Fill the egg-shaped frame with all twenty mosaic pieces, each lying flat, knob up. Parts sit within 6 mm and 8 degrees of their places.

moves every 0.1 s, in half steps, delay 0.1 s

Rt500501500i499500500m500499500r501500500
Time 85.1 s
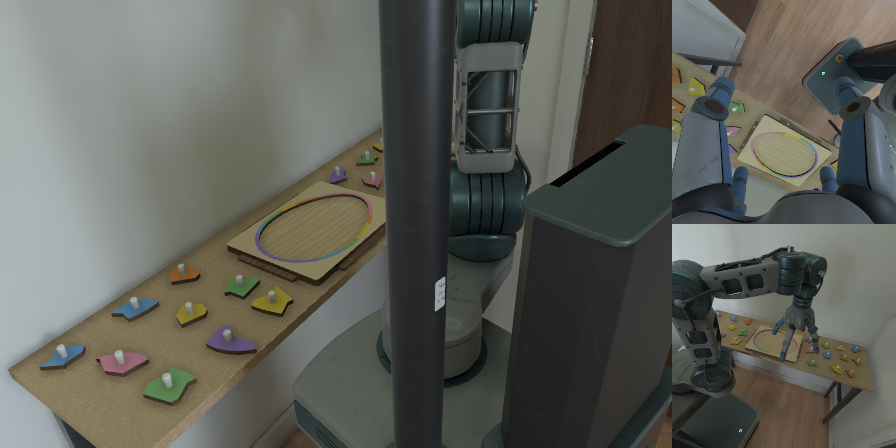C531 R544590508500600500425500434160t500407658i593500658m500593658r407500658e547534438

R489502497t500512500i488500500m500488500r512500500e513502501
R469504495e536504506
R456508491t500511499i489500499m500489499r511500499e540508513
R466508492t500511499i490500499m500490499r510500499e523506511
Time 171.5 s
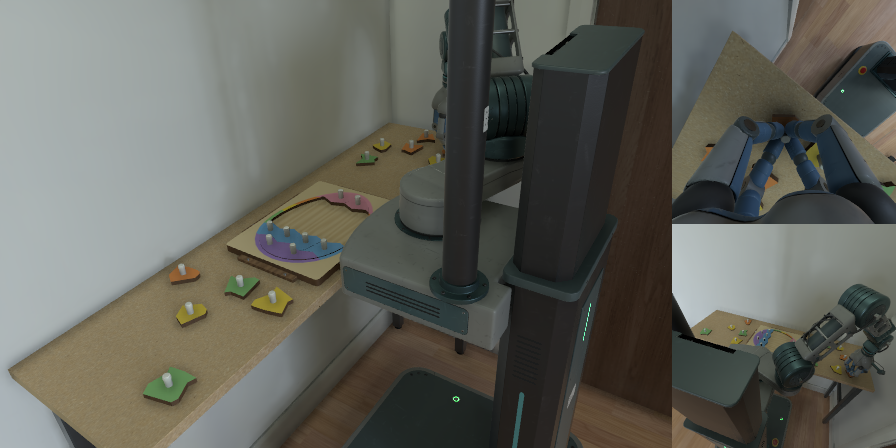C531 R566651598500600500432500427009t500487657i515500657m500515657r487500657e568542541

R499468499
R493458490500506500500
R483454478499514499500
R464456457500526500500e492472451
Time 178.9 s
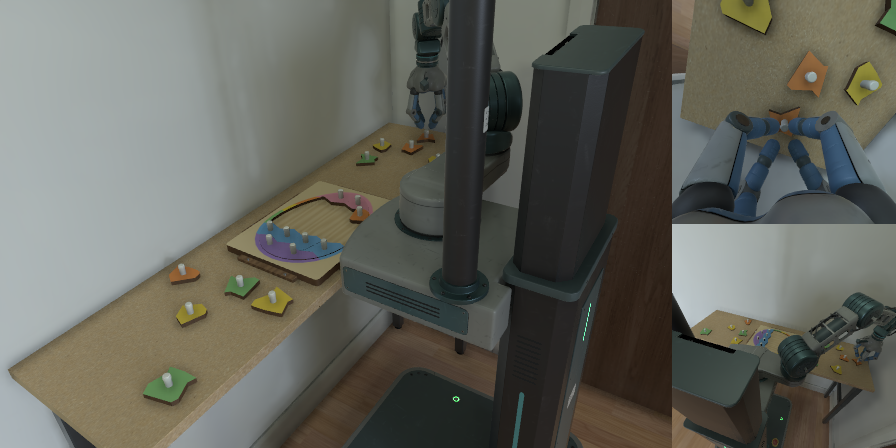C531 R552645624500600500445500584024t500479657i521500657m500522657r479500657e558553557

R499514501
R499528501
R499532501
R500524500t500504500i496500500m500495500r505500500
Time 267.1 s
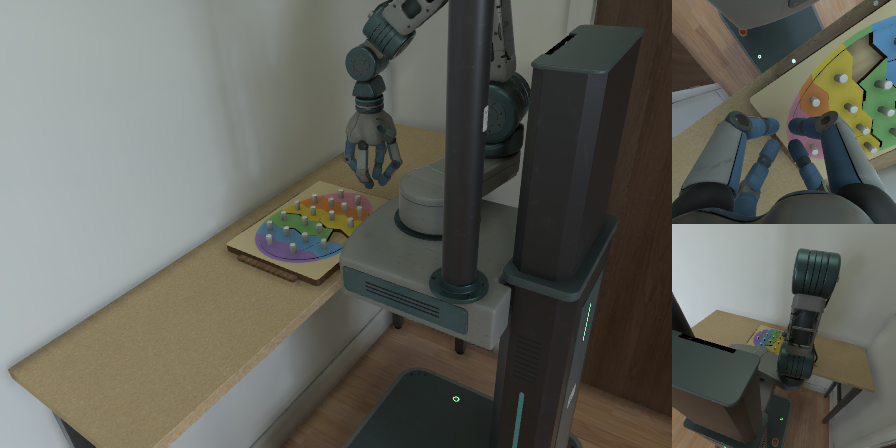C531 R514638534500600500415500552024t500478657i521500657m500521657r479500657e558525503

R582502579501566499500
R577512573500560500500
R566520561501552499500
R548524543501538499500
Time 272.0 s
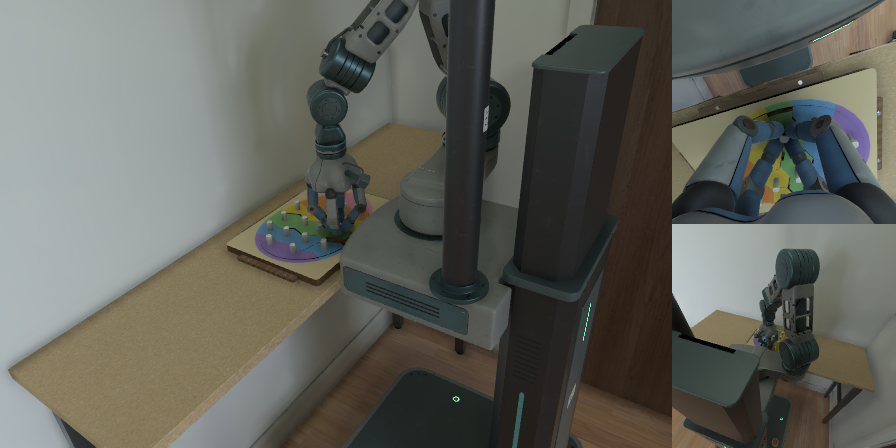C531 R489646496500600500401500514009t500486657i514500657m500514658r487500657e536527503

R500506500
R500512500
R500514500
R501512501
R500508500
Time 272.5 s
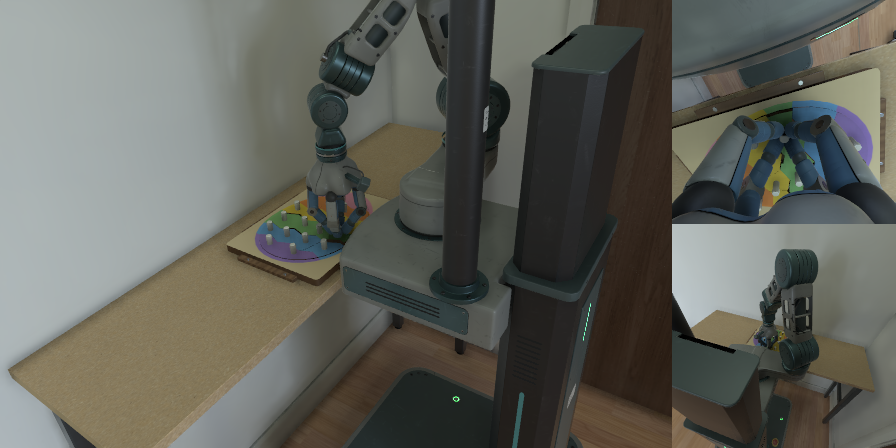C531 R489649496500600500401500514009t500486657i514500657m500514658r487500657e534528502

R500504500t500505498i492500496m500490495r509500496
R500502500t500502500i497500499m500497499r503500499
Rt500499500i501500500m500501500r499500500
Rt500497500i503500500m500503500r497500500
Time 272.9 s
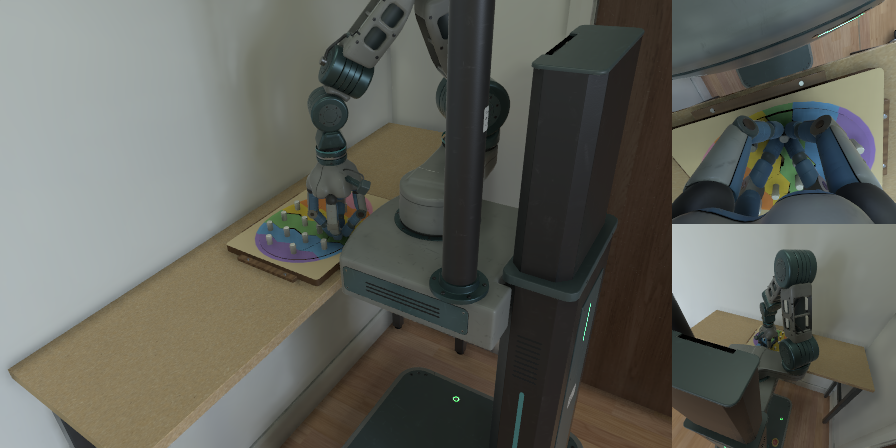C531 R489649496500600500401500514010t500485658i515500657m500514658r486500658e534528502

Rt500495499i505500499m500505499r495500499
Rt500494500i507500500m500507500r493500500
Rt500496500i504500500m500505500
Ri502500501r497500500
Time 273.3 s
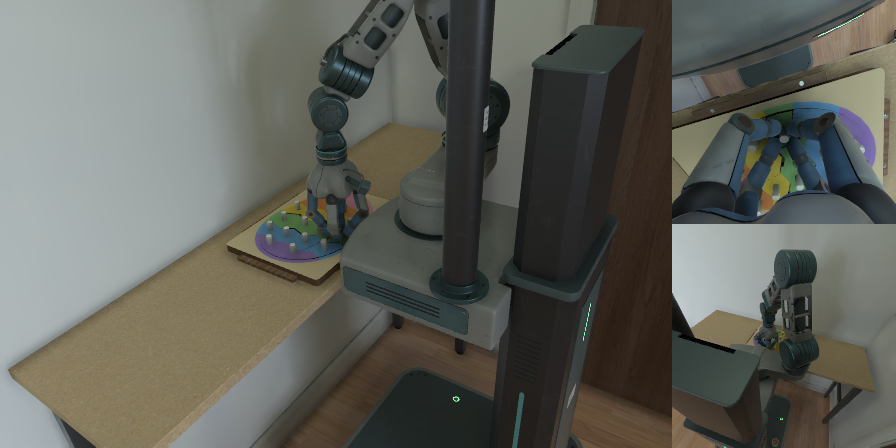C531 R489650496500600500401500514021t500480657i521500657m500520658r480500657e534528502

hold
hold
R500482500
R500462503
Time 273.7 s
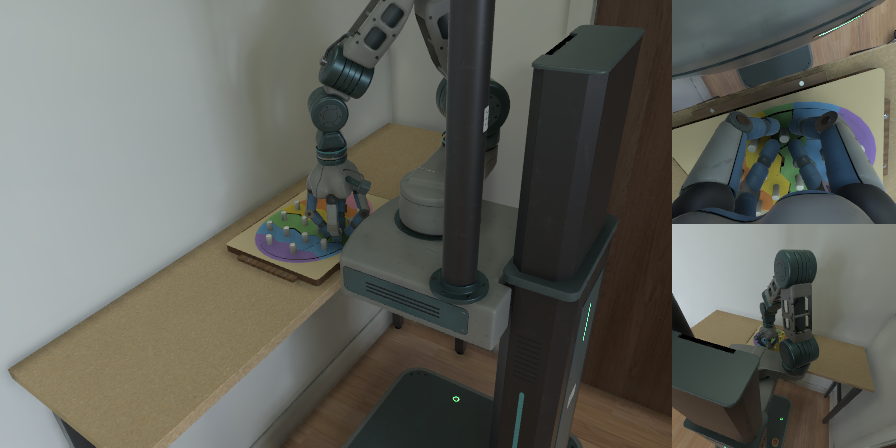C531 R489648496500600500401500514024t500479657i522500658m500521658r479500657e535528503

R503448508
R507440518t500494500i506500500m500506500r494500500
R515434534t500487500i513500500m500513500r487500500
R522432549
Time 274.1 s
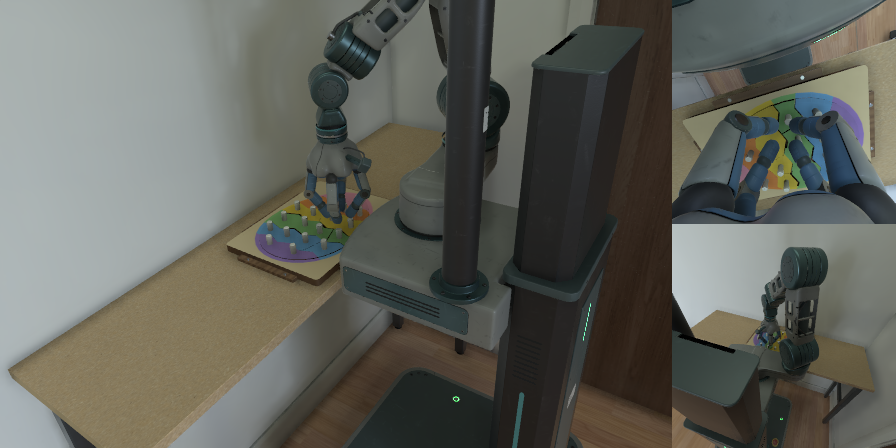C531 R491636500500600500401500514035t500473657i527500658m500527658r473500657e547525505

R527434564
R530438573
R533446576
R534452577
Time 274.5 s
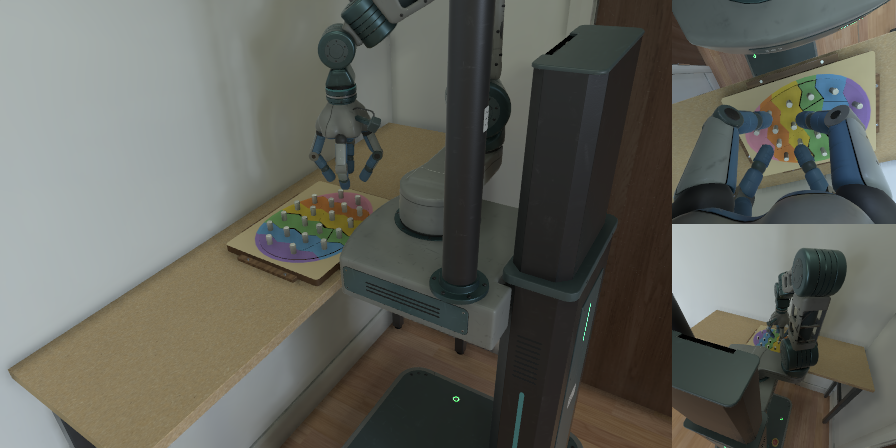C531 R498622514500600500401500514050t500466657i535500658m500534658r466500657e561524504

R534460577
R533468576
R528478569
R524484559
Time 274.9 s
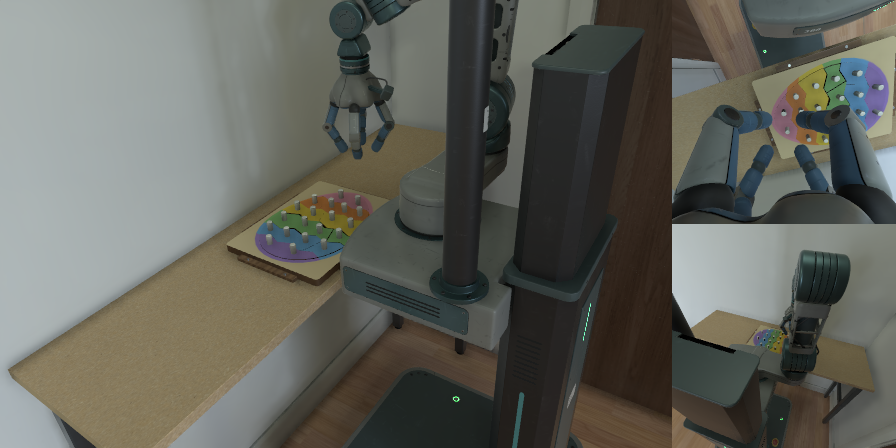C531 R504615530500600500401500514050t500466657i535500658m500534658r466500657e565524501

R518492542
R512496525
R506498511
hold
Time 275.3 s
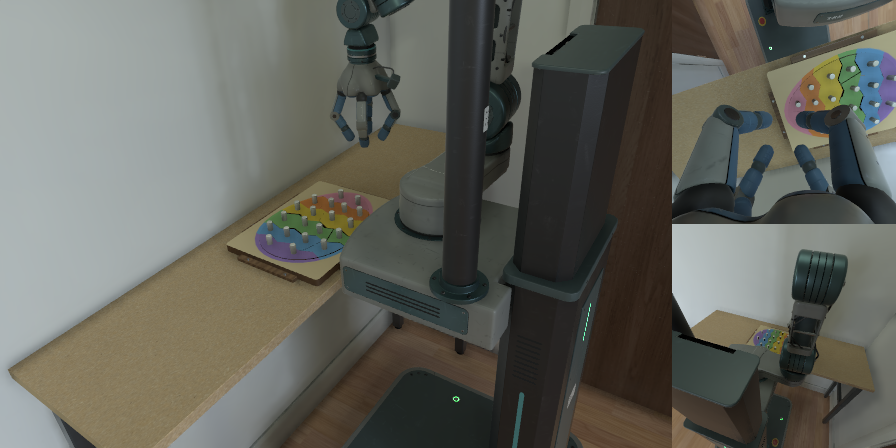C531 R507614536500600500401500514050t500466657i535500658m500534658r466500657e565524501

hold
hold
hold
hold
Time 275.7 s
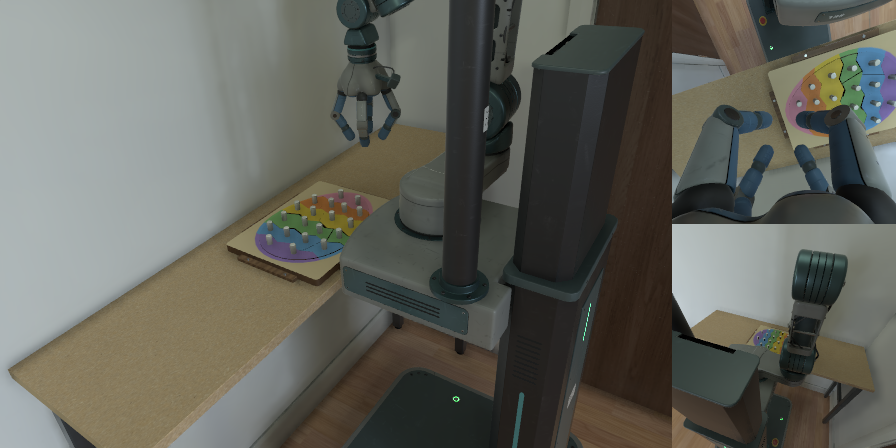C531 R507614536500600500401500514050t500466657i535500658m500534658r466500657e565524501

hold
hold
hold
hold
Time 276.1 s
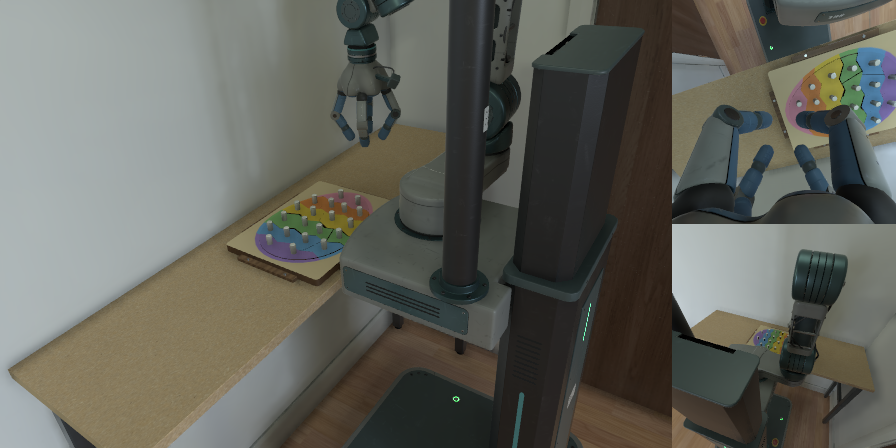C531 R507614536500600500401500514050t500466657i535500658m500534658r466500657e565524501

hold
hold
hold
hold
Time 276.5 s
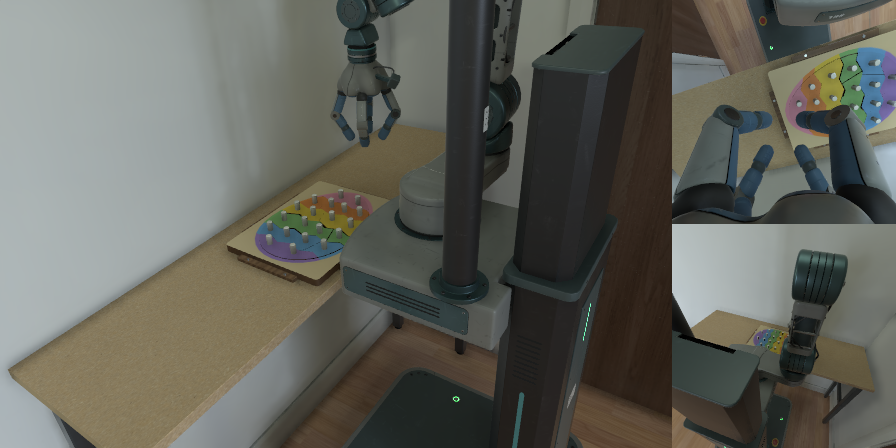C531 R507614536500600500401500514050t500466657i535500658m500534658r466500657e565524501

done
